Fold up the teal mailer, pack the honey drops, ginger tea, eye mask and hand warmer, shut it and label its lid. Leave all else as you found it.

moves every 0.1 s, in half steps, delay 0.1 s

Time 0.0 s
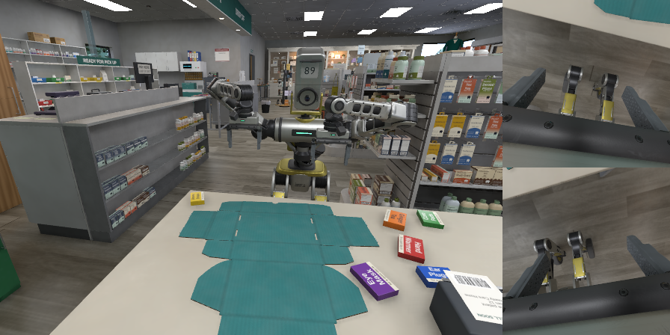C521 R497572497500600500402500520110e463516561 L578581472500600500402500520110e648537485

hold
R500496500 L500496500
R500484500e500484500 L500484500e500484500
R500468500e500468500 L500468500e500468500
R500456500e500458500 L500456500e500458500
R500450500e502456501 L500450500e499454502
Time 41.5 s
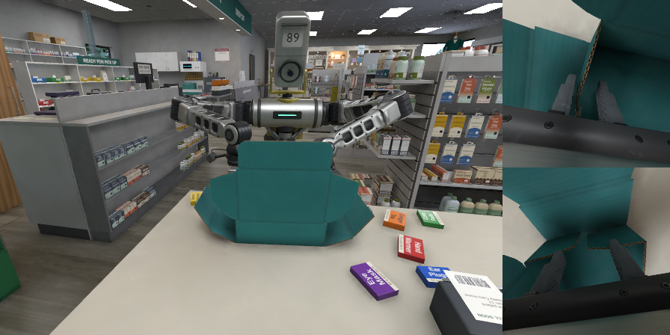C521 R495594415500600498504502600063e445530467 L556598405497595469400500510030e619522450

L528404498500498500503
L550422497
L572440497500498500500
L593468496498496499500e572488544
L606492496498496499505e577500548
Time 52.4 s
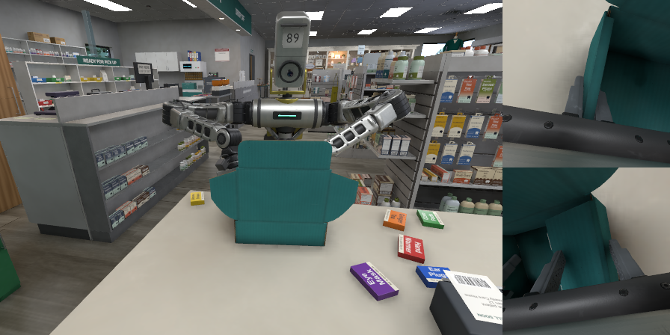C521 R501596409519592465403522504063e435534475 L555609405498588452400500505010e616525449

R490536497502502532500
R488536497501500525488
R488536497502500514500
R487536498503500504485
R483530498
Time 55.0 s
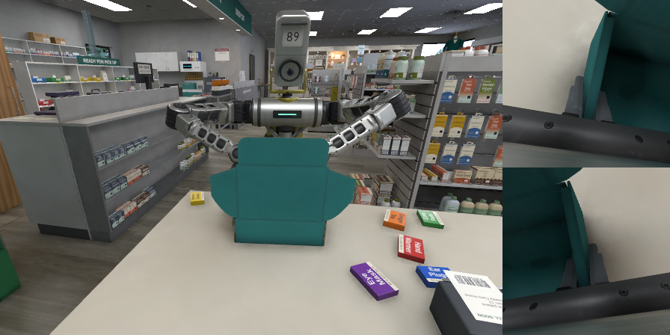C521 R494609409497587451400500506010e439536471 L555609405497588452400500506010e616525448

hold
hold
R498516499 L499514497
R498500499497498501518 L499498497496498500518
R498496499496498500500 L497496496
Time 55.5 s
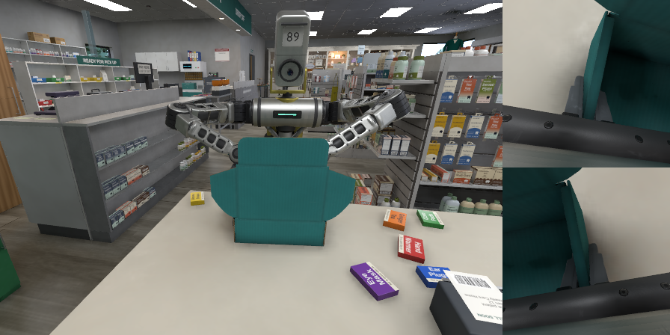C521 R494609409497588452400500506010e439536472 L555609405498588452400500506010e616525449

L497496496
hold
R500494500 L500494500
R501454512 L501456512497500501500
R500412522498502499507 L503412521497500501503
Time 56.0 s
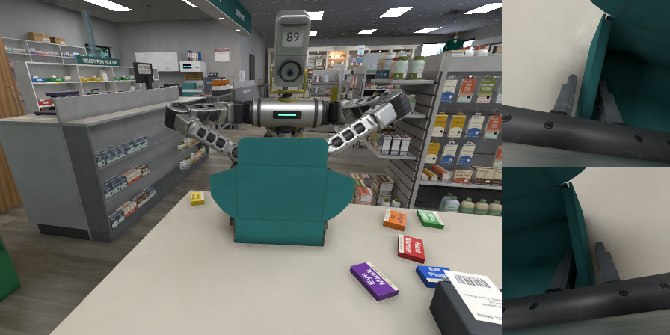C521 R494607409497587451400499505028e437534473 L555607406498587451400500505028e617522449

R490400535501510498500 L511394523500502500500e532436531
R475410543504524495517e477454533 L525402521505506498511e540442537
R453432557508544493500e474462541 L555428515513512495500e564464542
R434452573511560492518 L585456512521520493513e582490546
R423474581513570491500 L604482510524524492500e589510550
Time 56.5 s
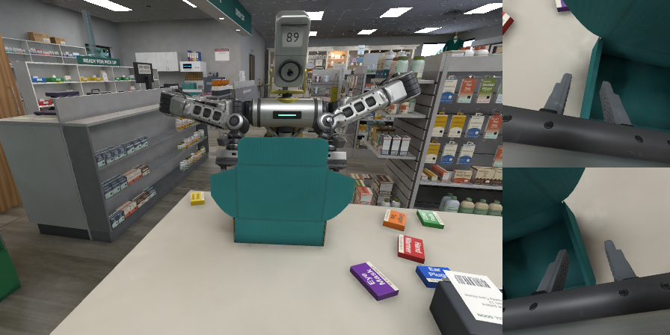C521 R486583422489589455405503530065e430524484 L564583411496590456401502512054e633511460

R418492583514574489518 L615498511526526492513e584520551
R417504584514576489500 L618504512527526491500
R419512585513576491515 L618502512527528491513
R424532579513570491500 L618502512527528491500
R433552570511562492508 L616506512525526490509e538520536
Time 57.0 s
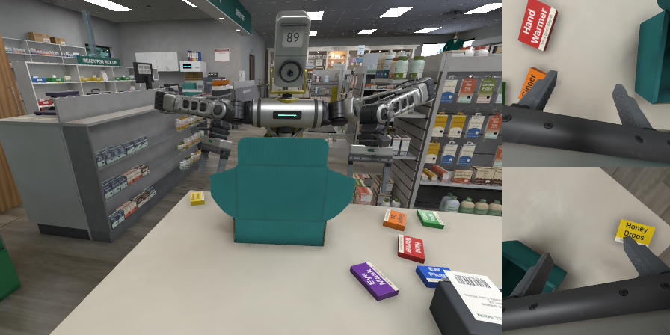C521 R464582445475594479446504584102e419528500 L596581415495598481407502537081e653518474

R449556555510550494500 L604526510522524491500e525518523
R464544538506534496500 L585546508520520492500
R480524519504518497500 L557558505512512493500
L532554502507506495500e506530496
L515532501e505524498
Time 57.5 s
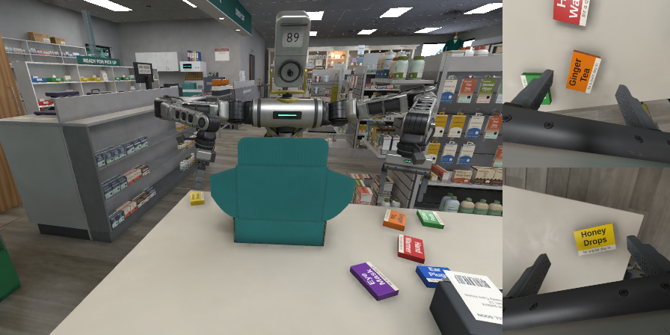C521 R454593456475597493477501597110e416533509 L618590417499600498415500552090e657523478

L504510500500502500503
hold
L498500499
hold
hold
hold
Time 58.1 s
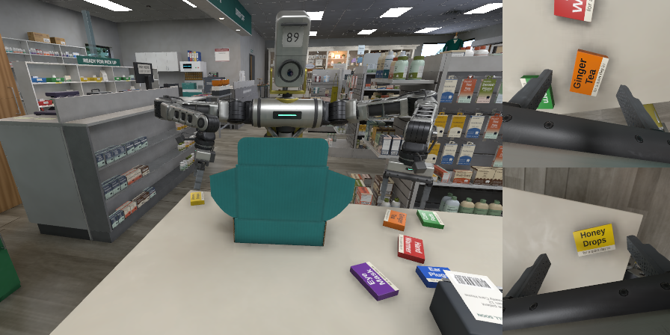C521 R454593456475597494477501597110e416533509 L619594417500600499416500554093e658526477

hold
hold
L501498503
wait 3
B498500500
B493500501
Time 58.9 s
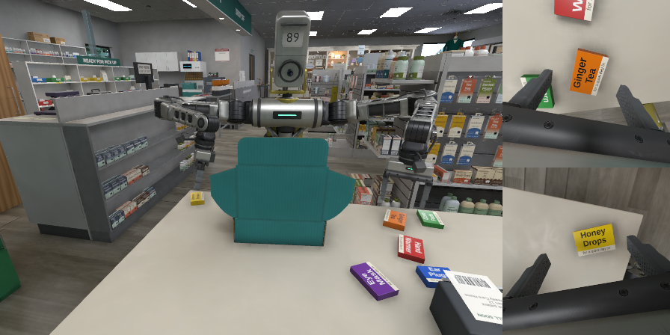C521 R454593456475597494477501597110e416533509 L619593418500600499416500554093e658526478

B489500502
hold
hold
hold
hold
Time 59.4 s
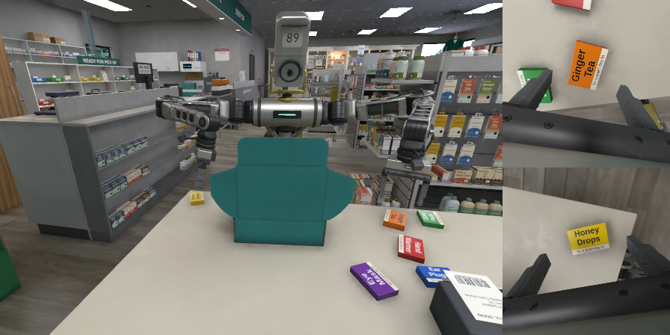C521 R455593458475597493477501597110e416533511 L620594421500600499416500554093e659526481

hold
hold
R496540500 L500540500
R493576501502502501497 L502576501501502498497
R491578500 L502580501
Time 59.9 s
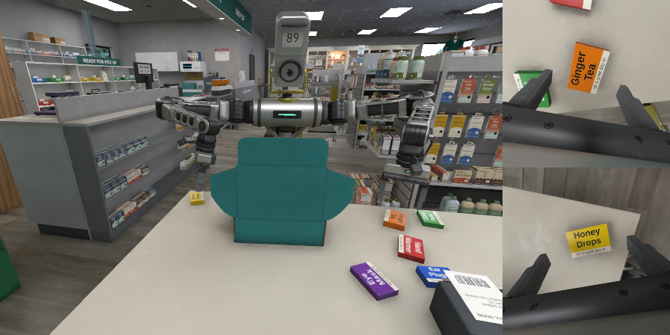C521 R454601458475597494477500597107e416535510 L620602421500600500416500554090e658529480

R494560499500500500497 L500562500500502500497
R496542500 L501544503
R497528501500500500497 L502528501500500500497
R497514501 L500514500
R500504500 L500504500
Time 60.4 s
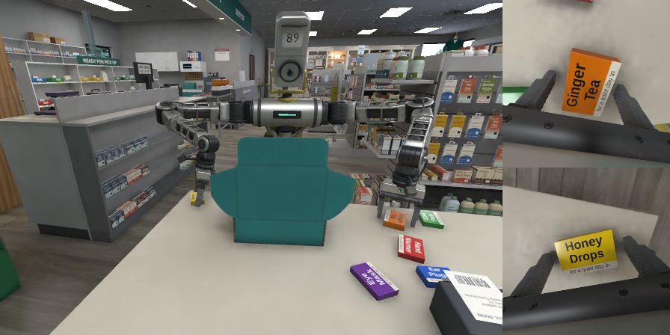C521 R452612458475597495478499597101e416538509 L620613421500600500416500555084e657532478

hold
R500500500498500499497 L500500500500500500497
R500500500
R500500500500500500497 L500500500500500500497
hold
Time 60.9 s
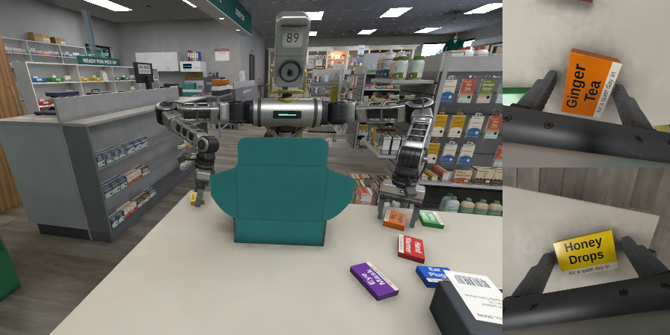C521 R452612458475597494478500597095e416538509 L620613421500600500416500555078e657533477

R500500500500500500497 L500500500500500500497
hold
R500500500500500500497 L500498500500500500497
hold
R500500500500500500497 L500500500500500500497
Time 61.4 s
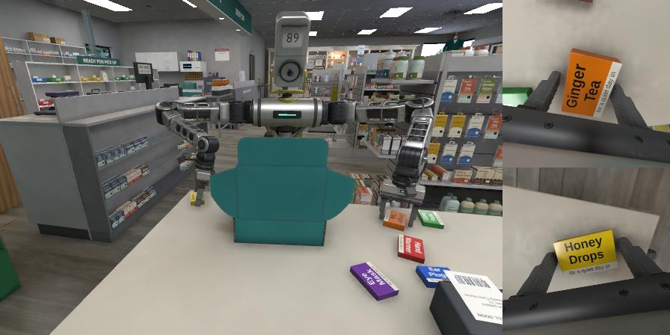C521 R452612458475597494478500597089e416538509 L620613421500600500416500555072e657532478

hold
R500500500500500500497 L500500500500500500497
hold
R500500500500500500497 L500500500500500500497
Le498492499
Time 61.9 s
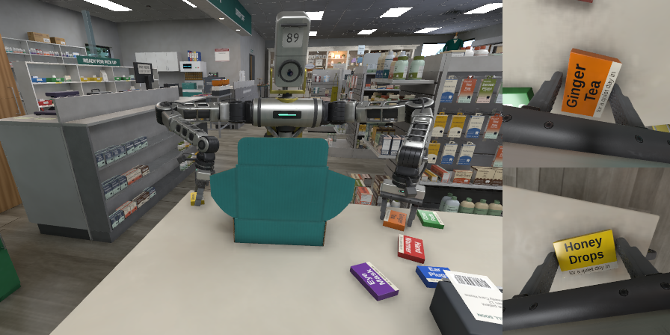C521 R452612458475597494478500597080e416538509 L620613421500600500416500555063e657532478

R500500500500500500497 L500500500500500500497
hold
R500500500500500500497 L500500500500500500497
hold
R500500500500500500497 L500500500500500500497
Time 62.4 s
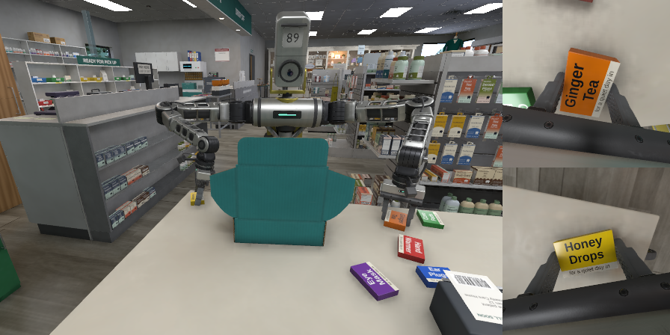C521 R452612458475597494478500597074e416538509 L620613421500600500416500555057e657532477

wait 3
R504458495500498500500 L490462497500496500500
R511418490500492500500 L477424498500492500500
R530406479500482500500e510466480 L446422496500482500500
R547412463500472500500e517456459 L417438493500470500500
R556416454502466501500e526458446 L401448490500464500500
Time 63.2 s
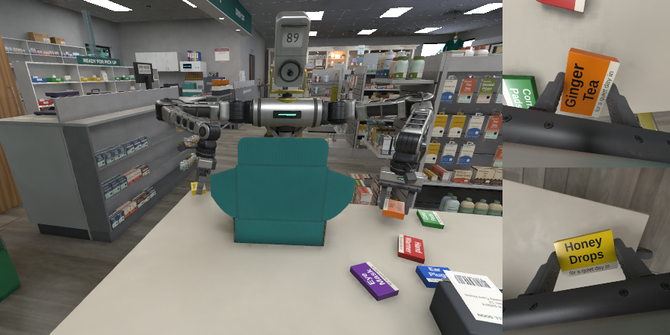C521 R457595455476597491468501595074e418531506 L612599420500600500411500546057e653525474

R561422452502462501500e532460442 L395448492500462500500e442460454
R571444445500458500500 L393448491502462501500
R580470436498452499500 L398452491502464501500
R587488431500448500500 L417462493499470502500
R589496430500446500500 L438470495499478502500
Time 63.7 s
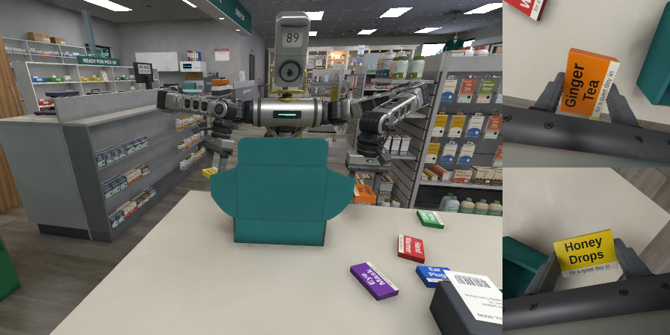C521 R474581441480597484437500577074e426524491 L586586418501600500401500515057e639518464

R591500431498446499500 L468484498500488500500
R589504430498446499500e562494441
R589514430498446499500 L501500498
R586526432500448500500
R577540437500452500500
